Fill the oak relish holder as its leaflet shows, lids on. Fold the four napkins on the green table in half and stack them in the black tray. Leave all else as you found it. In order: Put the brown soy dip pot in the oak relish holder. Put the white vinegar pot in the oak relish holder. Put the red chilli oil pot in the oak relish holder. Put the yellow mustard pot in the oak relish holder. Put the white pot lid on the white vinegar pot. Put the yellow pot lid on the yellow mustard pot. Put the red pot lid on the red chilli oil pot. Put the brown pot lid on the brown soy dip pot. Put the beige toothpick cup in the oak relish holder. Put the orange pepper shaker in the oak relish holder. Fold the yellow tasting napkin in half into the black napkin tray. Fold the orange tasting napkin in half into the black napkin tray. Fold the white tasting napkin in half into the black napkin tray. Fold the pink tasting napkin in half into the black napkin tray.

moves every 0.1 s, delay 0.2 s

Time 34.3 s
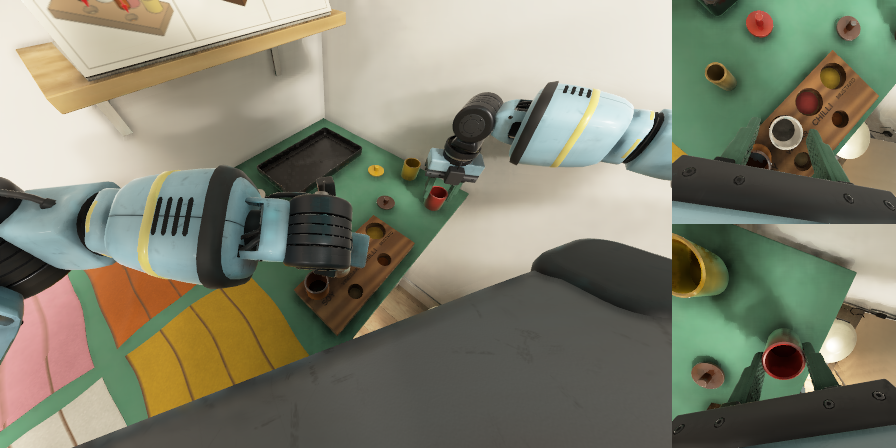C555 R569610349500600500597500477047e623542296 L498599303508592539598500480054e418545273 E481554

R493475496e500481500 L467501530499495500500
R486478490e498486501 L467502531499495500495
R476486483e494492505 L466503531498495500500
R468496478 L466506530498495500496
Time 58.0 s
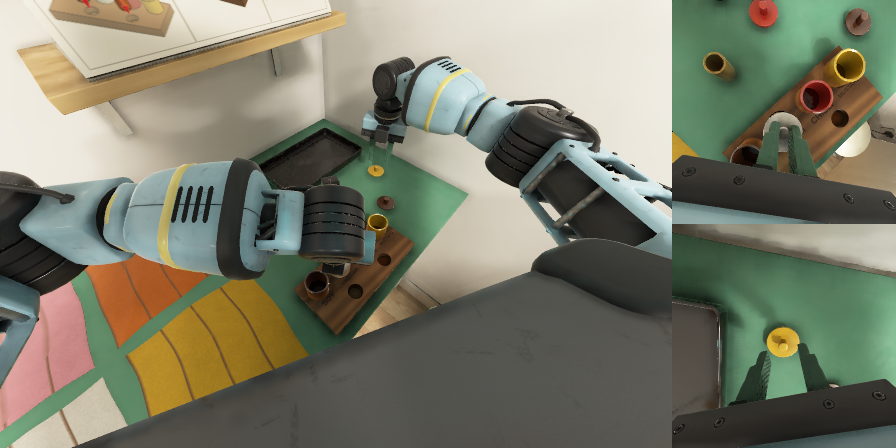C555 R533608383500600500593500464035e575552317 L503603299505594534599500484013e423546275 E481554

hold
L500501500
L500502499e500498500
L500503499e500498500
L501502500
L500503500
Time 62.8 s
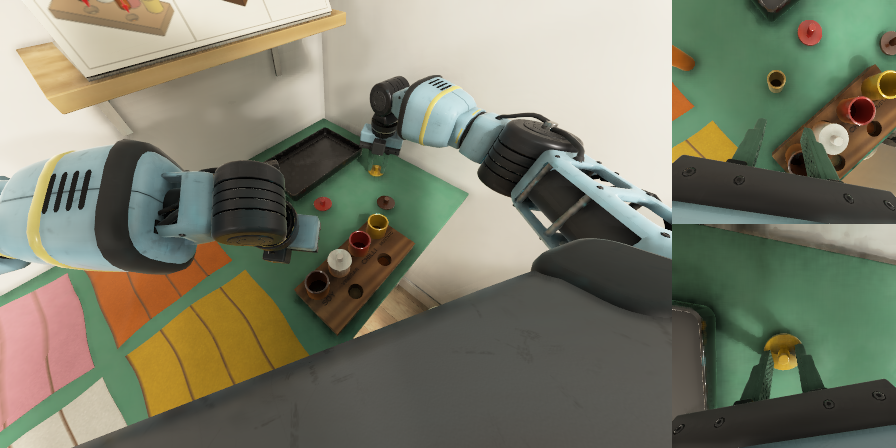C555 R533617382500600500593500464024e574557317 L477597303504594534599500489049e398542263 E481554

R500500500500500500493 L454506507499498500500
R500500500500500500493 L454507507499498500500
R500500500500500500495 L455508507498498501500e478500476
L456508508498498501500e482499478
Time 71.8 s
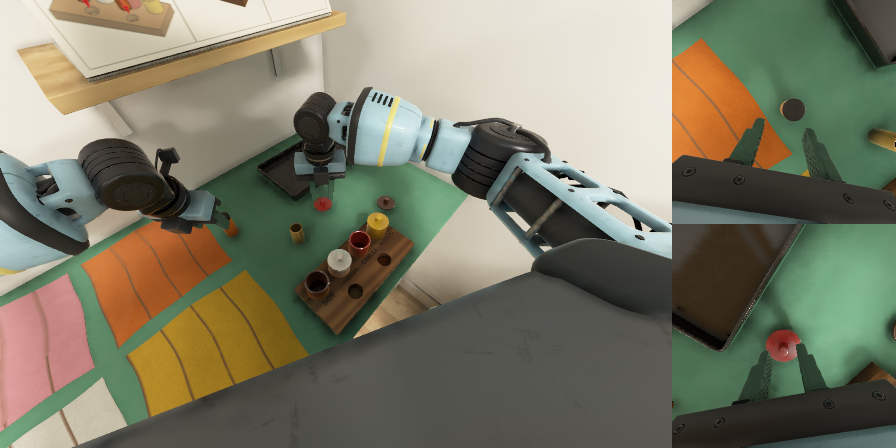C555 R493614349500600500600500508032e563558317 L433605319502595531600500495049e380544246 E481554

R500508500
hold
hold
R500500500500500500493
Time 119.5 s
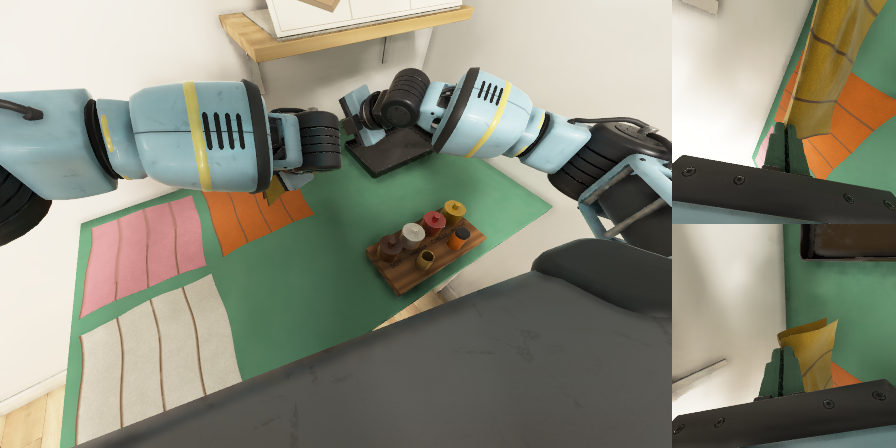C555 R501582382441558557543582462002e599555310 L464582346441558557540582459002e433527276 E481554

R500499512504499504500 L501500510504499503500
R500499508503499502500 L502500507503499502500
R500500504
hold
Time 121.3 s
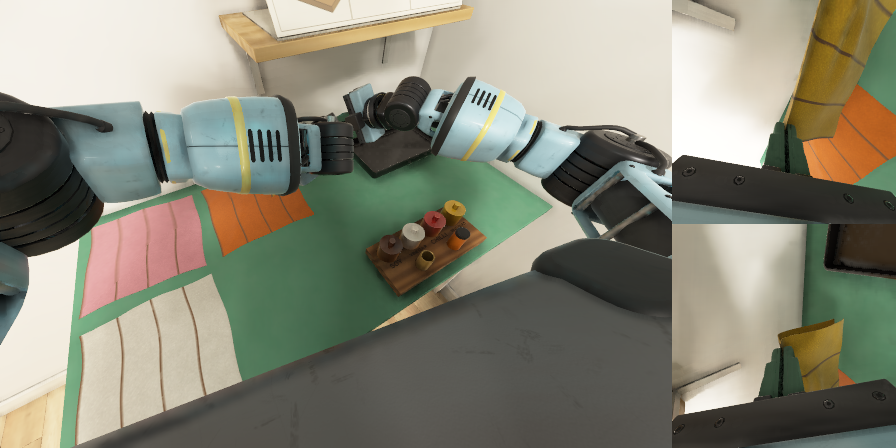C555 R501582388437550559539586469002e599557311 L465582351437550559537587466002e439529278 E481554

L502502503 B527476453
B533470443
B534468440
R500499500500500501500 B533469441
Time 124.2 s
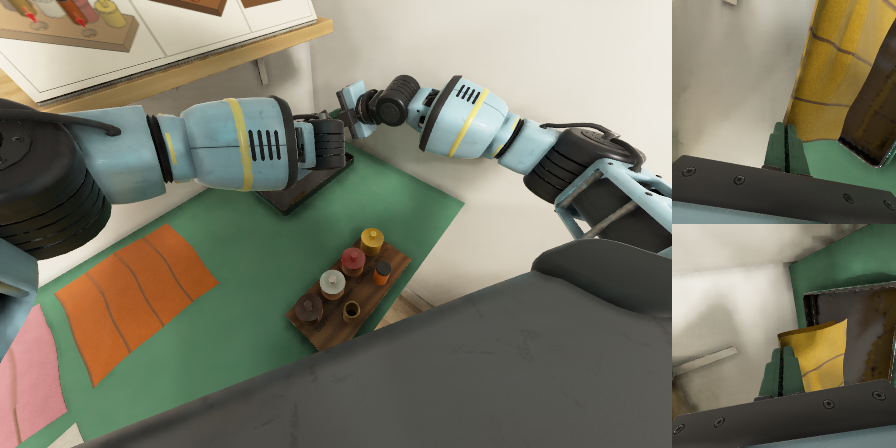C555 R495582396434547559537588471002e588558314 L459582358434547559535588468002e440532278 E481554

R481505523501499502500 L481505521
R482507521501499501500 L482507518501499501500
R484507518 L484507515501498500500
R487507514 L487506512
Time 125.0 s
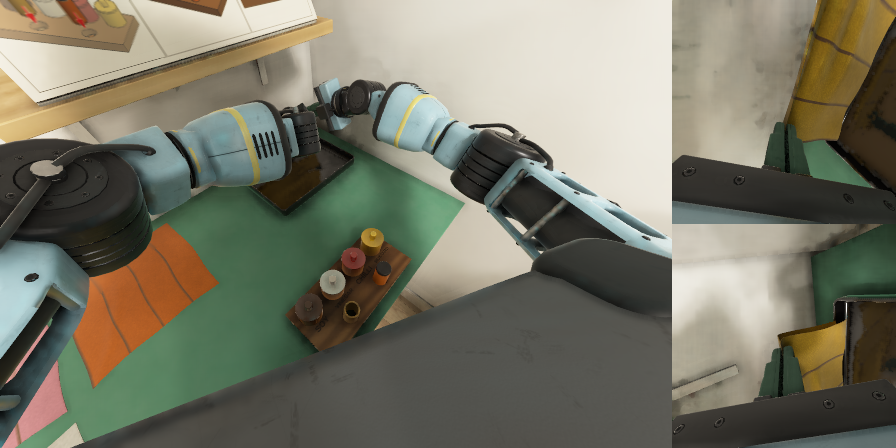C555 R481587412431544557535590474002e561561316 L446587372431544557534590472002e444541278 E481554

R501500501
hold
hold
hold
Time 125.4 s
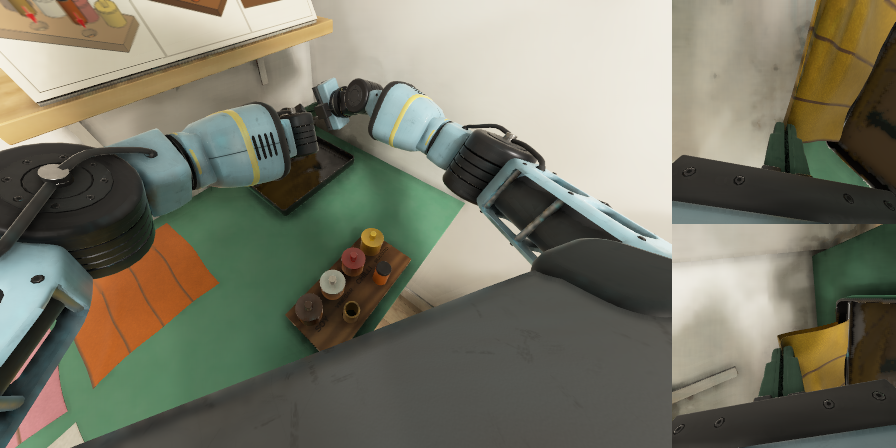C555 R480587412430544557535590474002e561561316 L446587372431544558534590472002e444541278 E481554

hold
hold
hold
hold
hold
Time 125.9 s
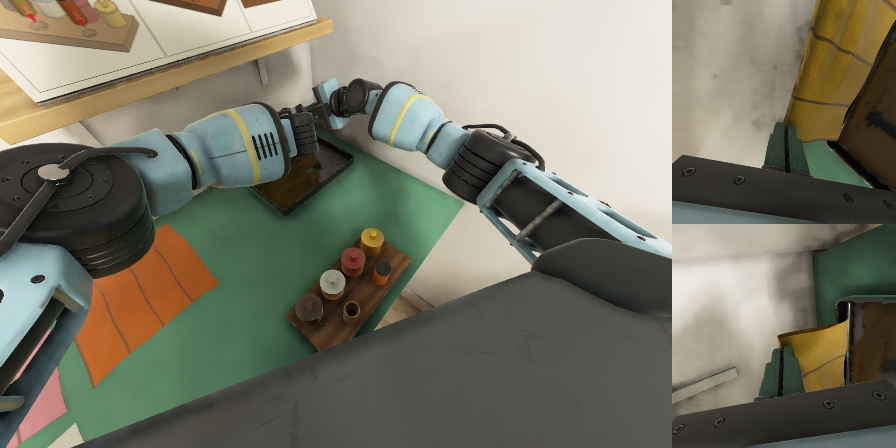C555 R480587412430544557535590474002e561561316 L446587372431544558534590472002e444541278 E481554

R501503499500500499500 L501503499499499500500e505499500
R502507498499500498500 L503507499499499499500
R506510495498500497500 L506509496498500498500
R510511491497500497500e517498501 L509511492497500496500
R512511489497500496500 L511510489496500496500
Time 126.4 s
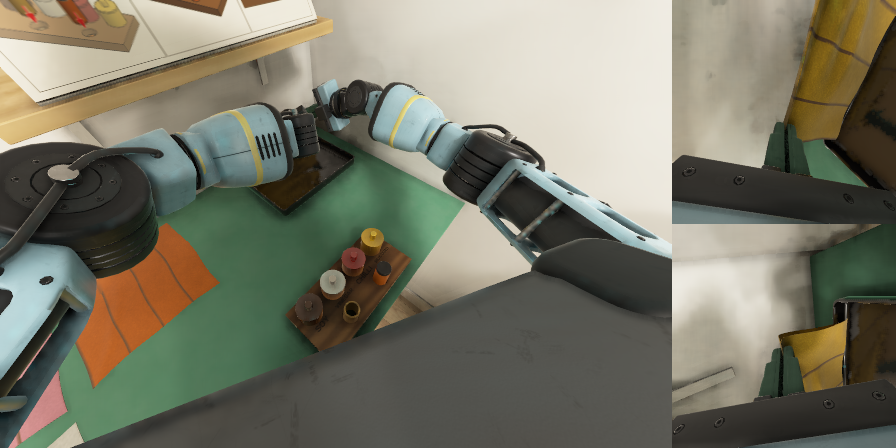C555 R481589411432547556538588473002e562561316 L447590372432546556535589470002e445542278 E481554

R512509489496500495500 L513510489496500496500
R511510490495500495500 L512511490496500495500
R510511491496500495500 L510511491496500495500
R509511492496500495500 L508511492495500494500
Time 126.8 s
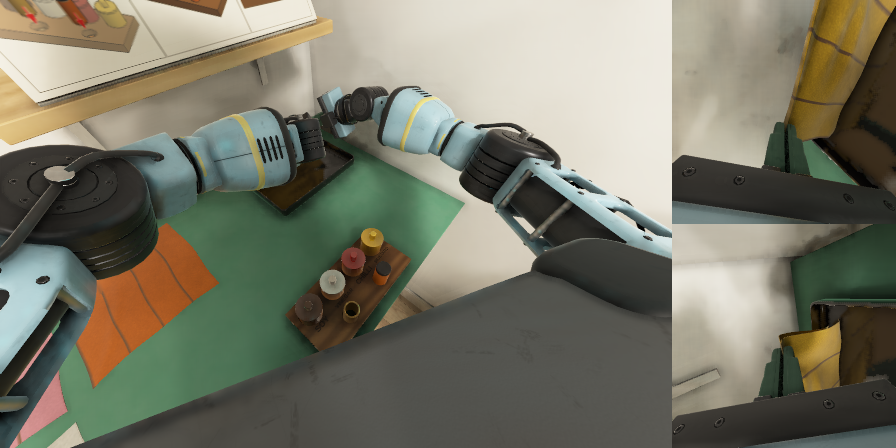C555 R486594407435554554544584468002e570560317 L452595367435554554541584465002e444542278 E481554

R508511493495500494500 L508511493495500494500
R507509494496500495500 L507510494496500495500
R506507496497500496500 L505508496497500497500
R503505498 L503504498498500498500
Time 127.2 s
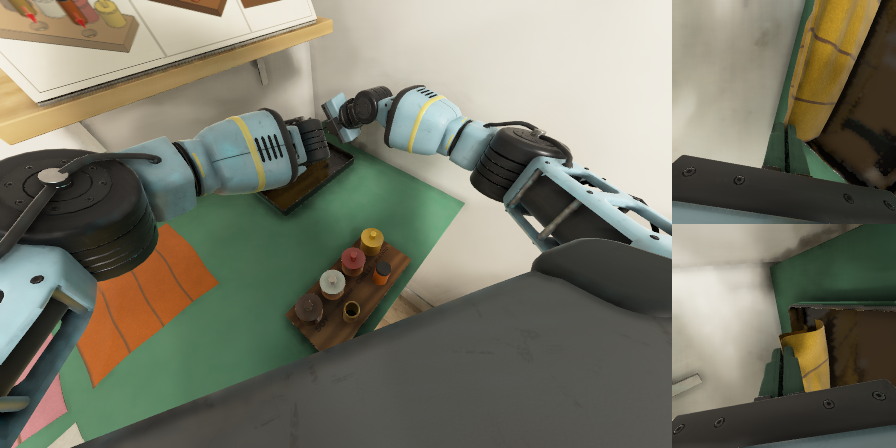C555 R490598404439562550549579463002e572559316 L456599364439562550547579460002e443543278 E481554

hold
hold
hold
L500500500
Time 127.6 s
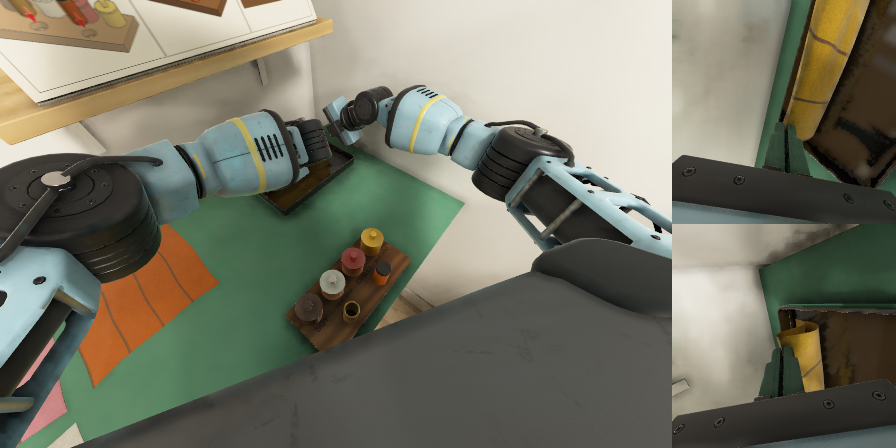C555 R491600403441564549551577462002e572559316 L457600363441564549549576459002e443544278 E481554

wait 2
R502502498498500498500 L502503498499500499500
R504505496497500497500 L504505497498500497500
R506507495497500496500 L505507495496500495500
R507508495496500495500 L506509494495500495500
R506508495495500494500 L507510494495500495500
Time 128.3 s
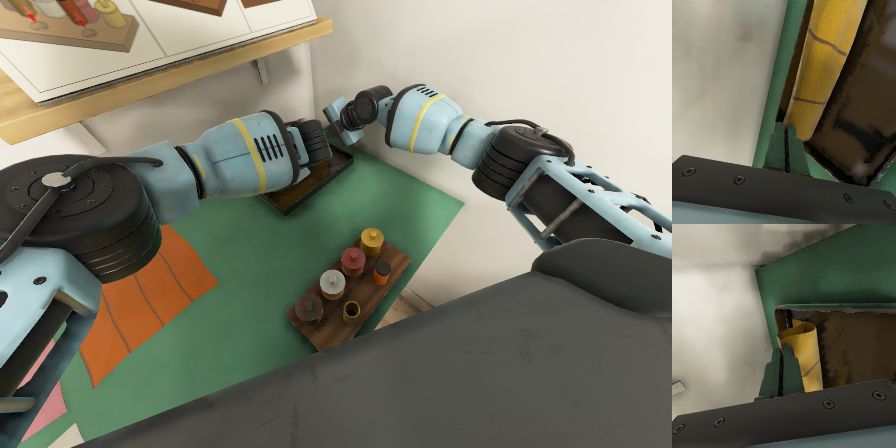C555 R492602401444568547554573459002e573559316 L458602362444568546553573456002e442544278 E481554

R506509494495500494500 L507510494496500494500
R507509494495500494500 L507509494496500494500
R507509494495500494500 L507509494495500494500
R507509494495500494500 L507509494495500494500
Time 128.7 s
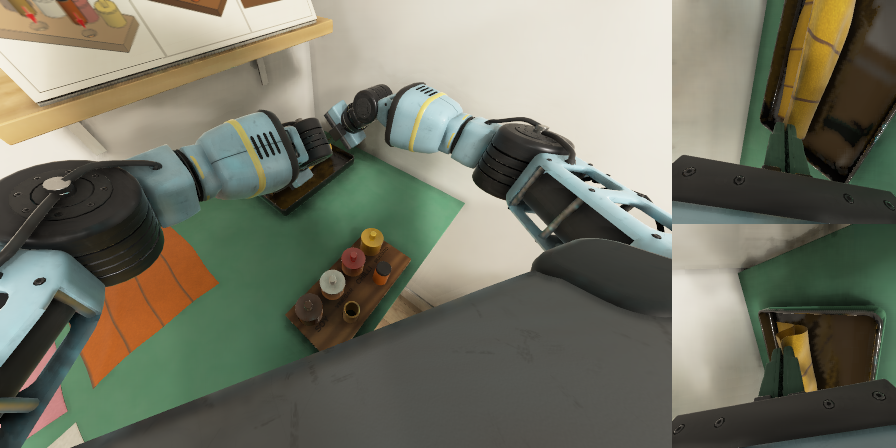C555 R495605399449575542560566455002e572558317 L461606360449575542558566452002e442546278 E481554

R506510495495500494500 L506510494495500494500
R505509495496500494500 L506509495495500495500
R505509495496500494500 L505509496496500495500e501501500
R506509496495500495500 L506509495496500494500
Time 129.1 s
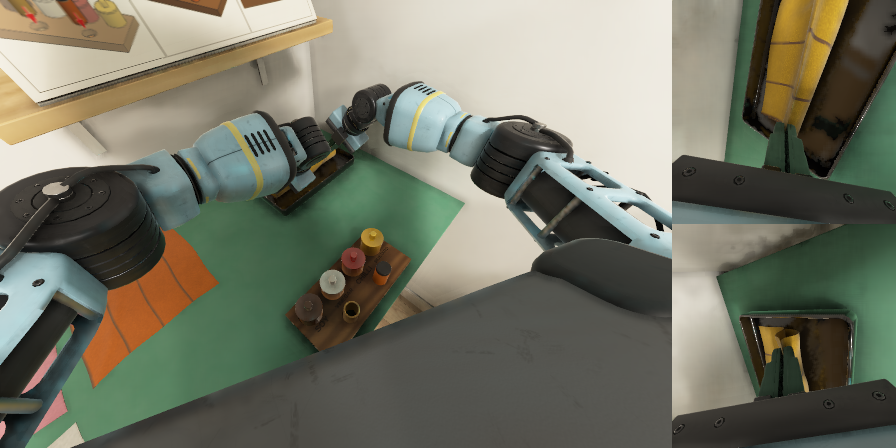C555 R498610396457583536566556450002e570557317 L464611357457583535564556447002e442548278 E481554

R505508496495500495500 L505508495495500494500
R505509496496500494500 L505509496495500494500
R505508496496500494500 L506509496496500494500
R505507496496500494500 L505508496496500495500
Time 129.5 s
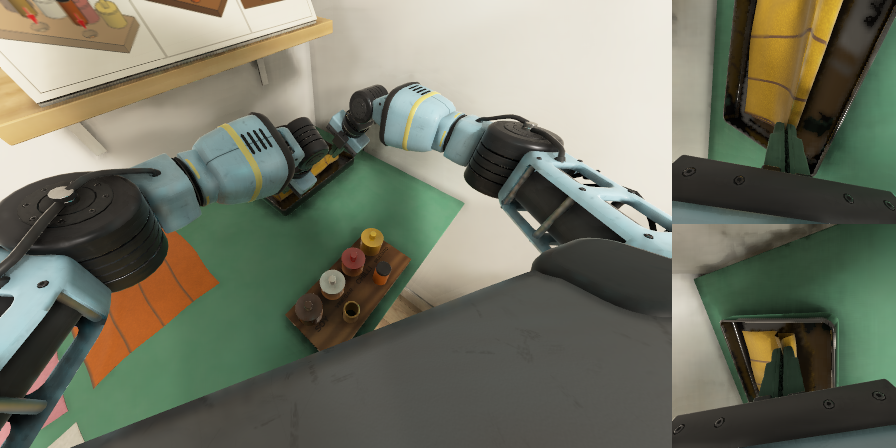C555 R500614394464588530570547446002e567557317 L466615355464589529568546443002e441549278 E481554

R504506496496500495500 L504507496496500496500
R503505497497500497500 L503506497497500497500
R503504498498500498500 L502504498498500498500
hold
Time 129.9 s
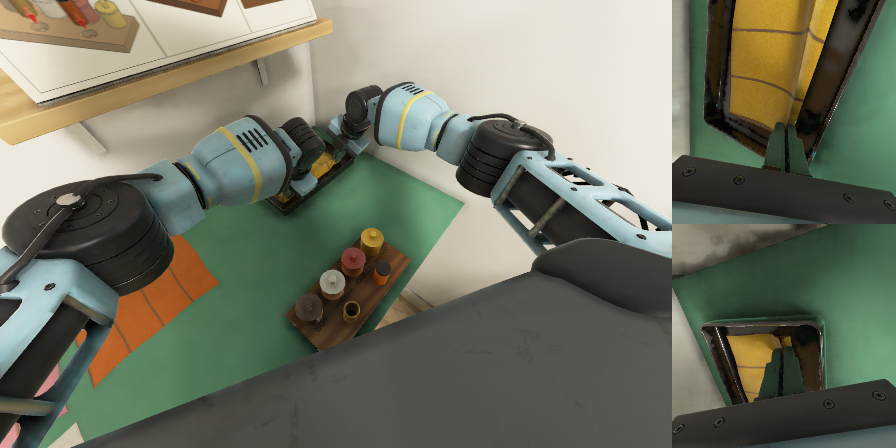C555 R502616393470592525573539444002e563557317 L468618353470592524571539441002e442551278 E481554

hold
hold
R500500500500500500514 L500500500500500500514
hold
hold
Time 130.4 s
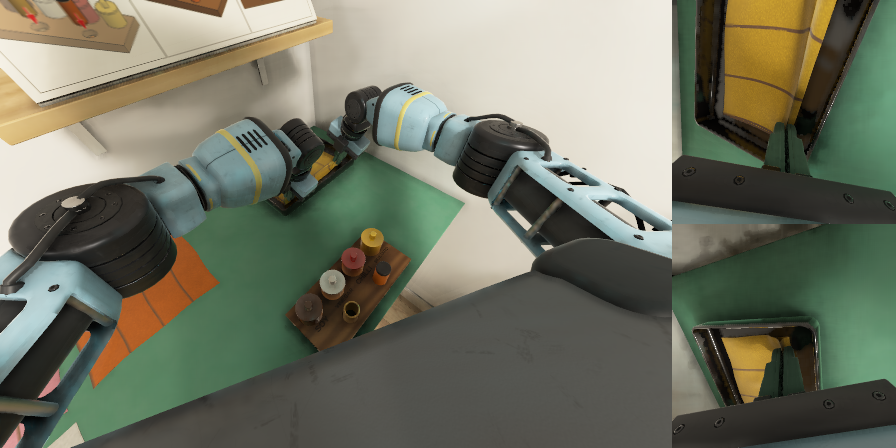C555 R502617393471593524574538444004e563557317 L469618353471593524571538441008e442552278 E481554

hold
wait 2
R501497499500500500504 L501496499500500500504
R503493498 L503492497
R505490496 L505490496
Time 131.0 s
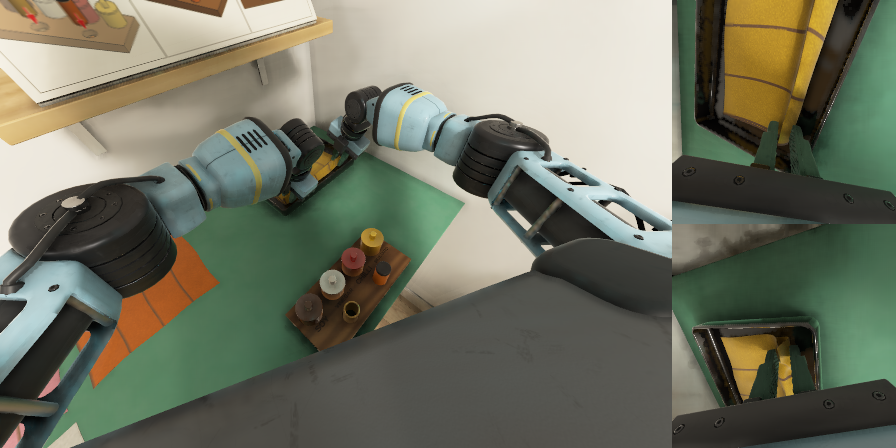C555 R502617392471593524574537444018e564557317 L469618353471593523571538441017e442551278 E481554

R506488495e514491502 L506488495
R505484495 L505484495
R504481496500500501523 L504482496501500500523
R502485496502501503500 L501486497503501503500
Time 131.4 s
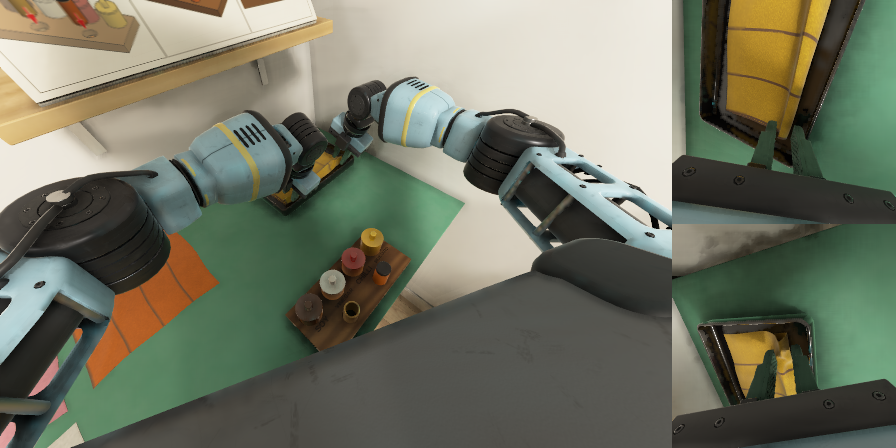C555 R505611390471593524574538444020e569553318 L471612351471593524571538441020e440548278 E481554

R500490497505501506500 L498490498505501506500
R499491498507501509500 L497490499507501509500e498489500
R498489497509502510500 L495489499508501510500
R497488496509502511500 L495487499509502511500
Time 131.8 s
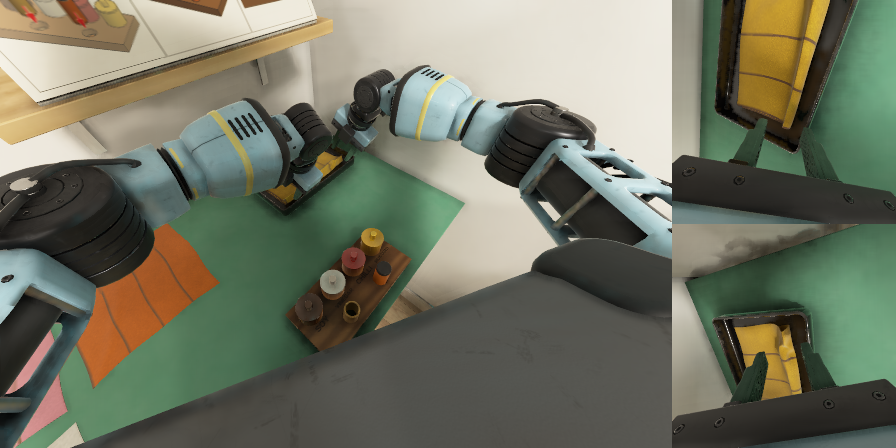C555 R505605389464588531569547446043e579552317 L471606350464588531567548443043e438544278 E481554

R497488496509501511500 L494488499509502511500
R498489497508501510500 L496489500508501509500
R498491497507501508500 L496491499506501508500
R498495498505501506500 L498493499505501506500
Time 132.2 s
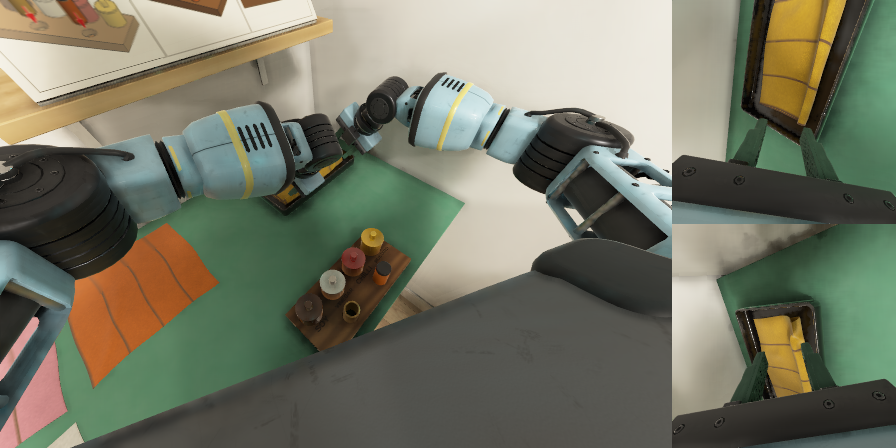C555 R504600388452576543559565452043e589554314 L468601349452576543557565449043e437540278 E481554

R499496499503500504500 L498496500503500504500
hold
hold
L500500500500500500500
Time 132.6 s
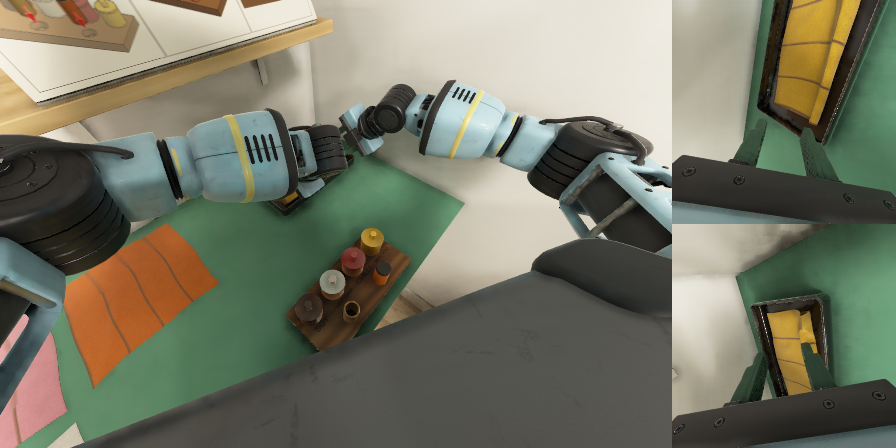C555 R504598387448571547555571455043e593555313 L468599349447571547552571452043e438539278 E481554

hold
R499501500500500500494 L500500500500500500494
R498502502499500500500 L500503502500500499500
R496505503499500499493 L500506505499500498493
R493507505498501498500e488498504 L499508507498500498493
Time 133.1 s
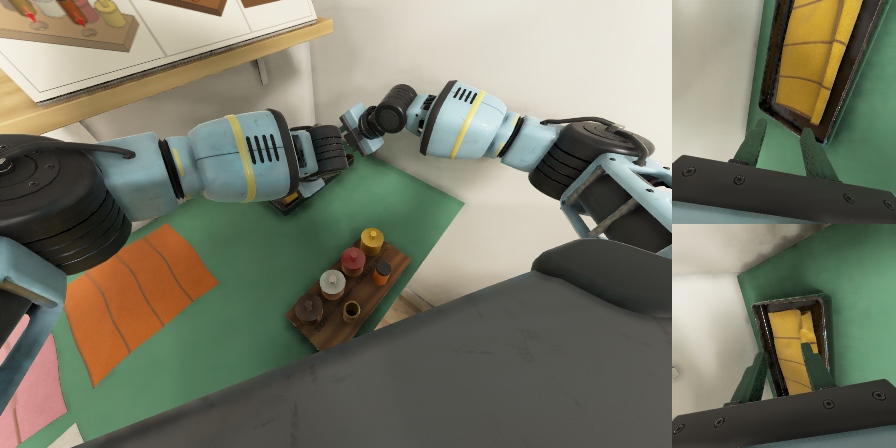C555 R503598387447571547555570455037e592555313 L468599350448571547552570452037e438539278 E481554

R491509507497501498493e483498505 L499510509497499497500
R490510509497500497500 L499512511497499496493
R488512509496500497493 L499514513497500496500
R488514509496500496500 L498516512496500496493
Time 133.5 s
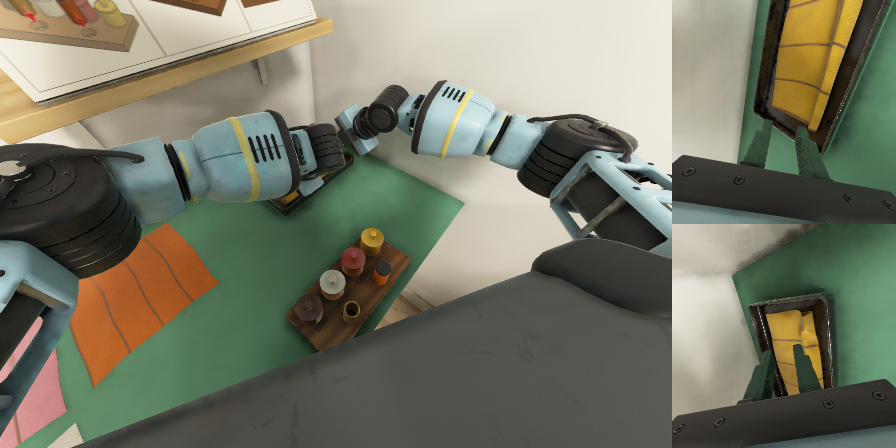C555 R499602390450574544557567452024e585556315 L467604354451575544556566450023e440543278 E481554

R488515509496500496494 L498517511496499495500
R491516507495500495500 L498517508496499494494
R494517505495501494497 L497517504495500494500
R497517503495501494500 L499516502495501494497
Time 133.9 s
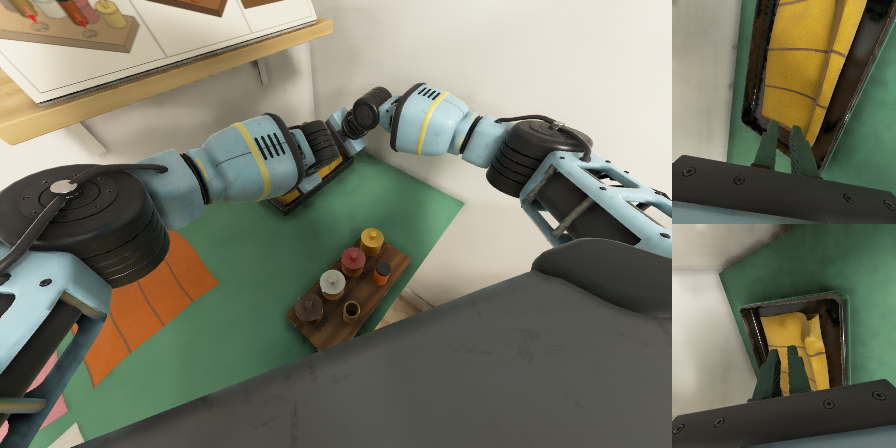C555 R494609394455581539561559447011e572557317 L466611358456581538561558447010e444549278 E481554

R500516500495500494497 L501514500496500494500
R504512497495500493500 L504511497495500494497
R507509494495500493500 L505507495495500494500
R508505493495500494500 L507504494495500494500
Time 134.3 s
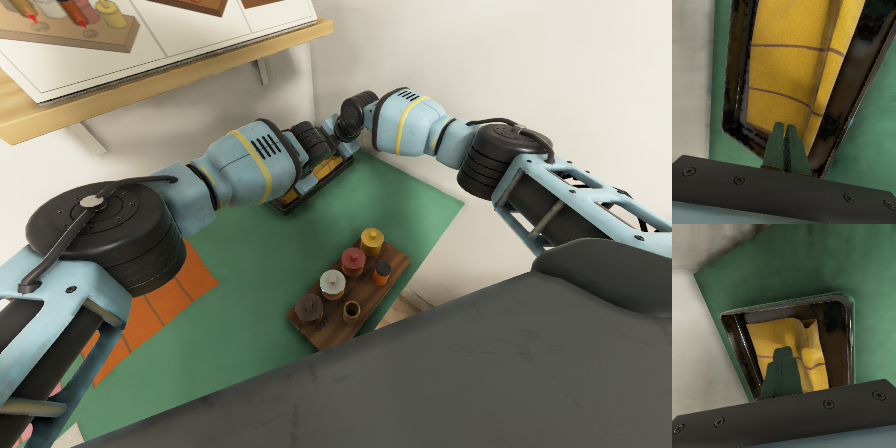C555 R494616394463587532566549442000e563558317 L467618358464588531566548442000e446552278 E481554

R508504493495500494500 L507503494495500494500
R508503494495500494500 L507503494495500494500
R508502494494500494500 L506503494495500494500
R507501494495500494500 L505502495495500494500
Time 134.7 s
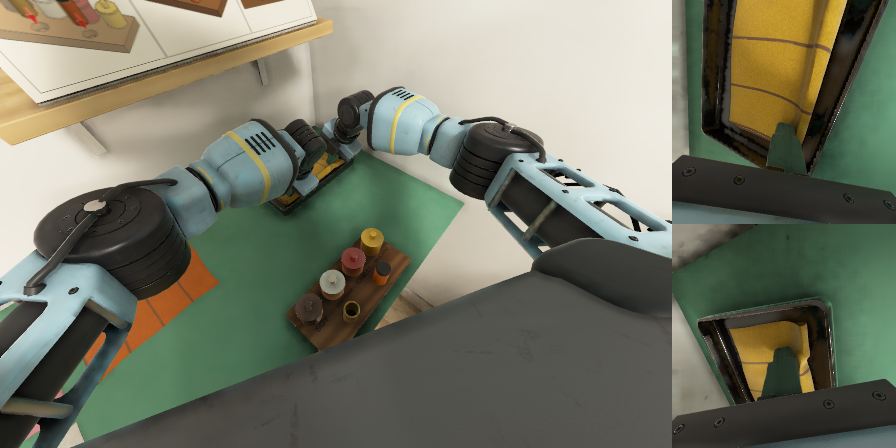C555 R497618391470592526569539440000e561557317 L469619356471592525570538439000e445553278 E481554

R506502495496500494500 L504502496496500495500
R505502496496500495500 L504502497497500496500
R503501497497500497500 L503501498497500497500
R502501498498500498500 L502500499498501498500
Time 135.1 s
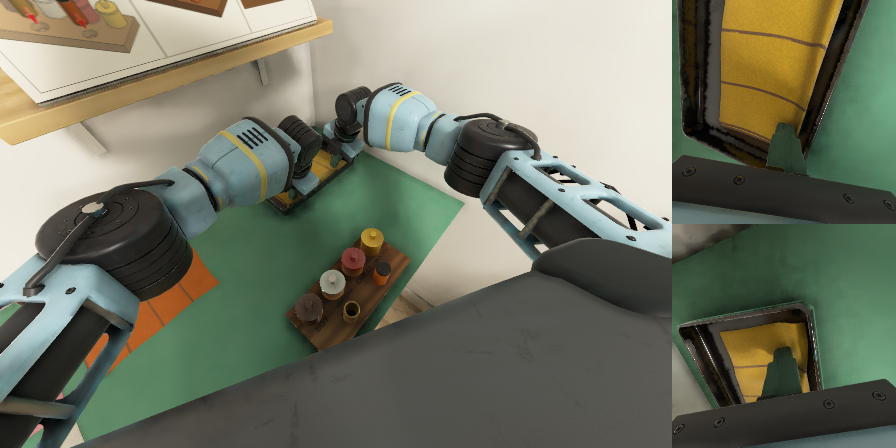C555 R501619389479596518572528437000e557556317 L472620354479596518573528437000e446554277 E481554

R502501499498500498500 L501500499499500499500
L501501499499500499500
hold
L500500500
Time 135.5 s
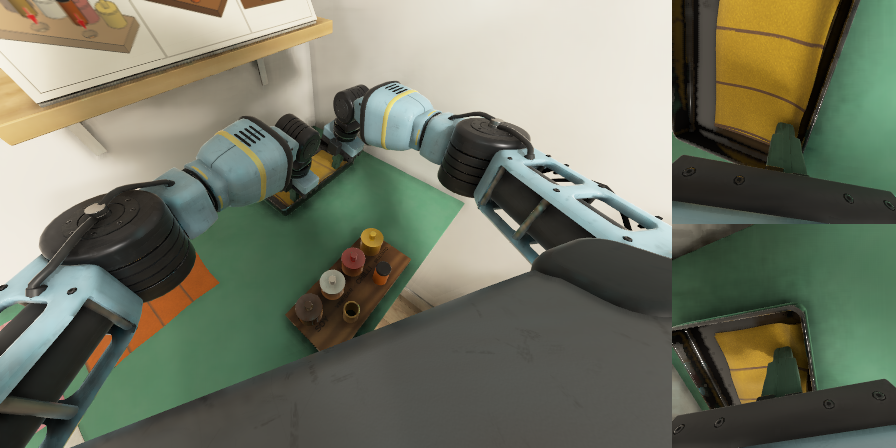C555 R501619388482597516573524436000e555556317 L472620353481597516573525436000e446554277 E481554

hold
hold
hold
R500497500501500501500 L500496501501500501500
R499493500502500502507 L499493501502500502507e497492502
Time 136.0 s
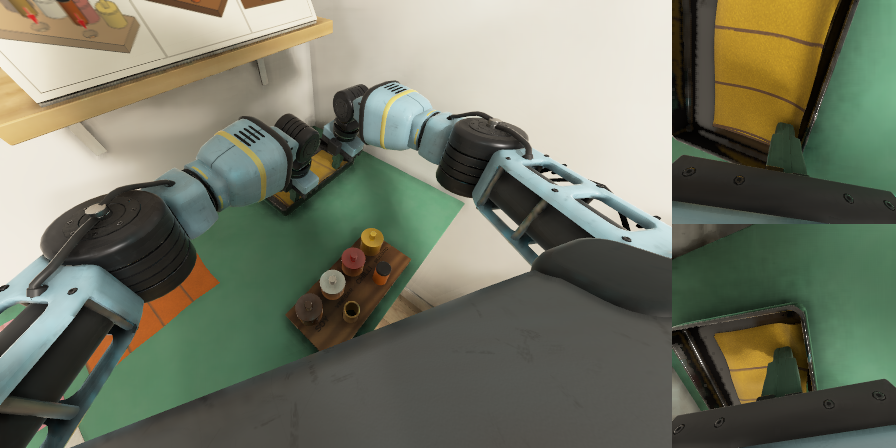C555 R501619388482597516573524436000e555556317 L472620353482597516573524436000e446554277 E481554

R499490501503500504500 L498490500503500504500
R499488501504500505510e521494502 L498488500504500505507
R501487500506500507500 L498488500506500507500
R501486499507500508508 L498487499507499508507
